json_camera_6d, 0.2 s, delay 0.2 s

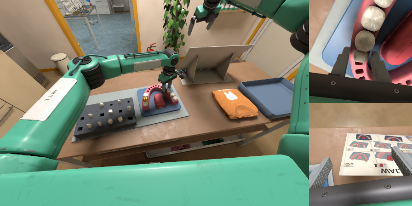R 259 -425 600, 2 23 97, 95 -32 6, 110. L 79 -96 679, 0 63 78, -78 48 -39, 38. Base. Camera 547, 0 -62 -78
{"right": {"position": [0.259, -0.425, 0.600], "rotation": [-0.321, -0.920, 0.223, 0.947, -0.316, 0.059], "gripper": 0.110}, "left": {"position": [0.079, -0.096, 0.679], "rotation": [0.621, 0.610, -0.492, -0.784, 0.482, -0.391], "gripper": 0.038}, "base": [0.000, 0.000, 0.000]}

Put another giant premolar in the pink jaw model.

{"right": {"position": [0.260, -0.425, 0.600], "rotation": [-0.322, -0.920, 0.223, 0.947, -0.317, 0.058], "gripper": 0.110}, "left": {"position": [0.070, -0.108, 0.652], "rotation": [0.648, 0.593, -0.479, -0.762, 0.502, -0.410], "gripper": 0.038}, "base": [0.000, 0.000, 0.000]}
